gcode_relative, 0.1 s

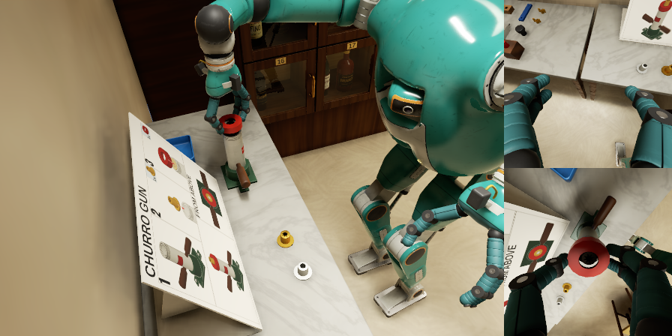R 559 -83 180, 0 -1 -100, -87 -49 1, 48, tips 0 -33 145, 12 32 147, -12 32 146. L 393 423 182, 69 10 -72, 6 -100 -8, 105, tips 0 62 146, 12 -60 147, -12 -60 147. Base. Camera 733 627 711, -21 -69 -69, -93 37 -9

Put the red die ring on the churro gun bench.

T1 G91 G1 X-2.0 Y-6.6 Z7.0 A0.0 B0.0 C0.0 S32.4
T2 G91 G1 X0.0 Y0.0 Z0.0 A0.0 B0.0 C0.0 S89.3
T2 M100 (thumb) 0.0 -1.7 0.0
T2 M100 (index) 0.0 2.7 0.0
T2 M100 (middle) 0.0 2.7 0.0
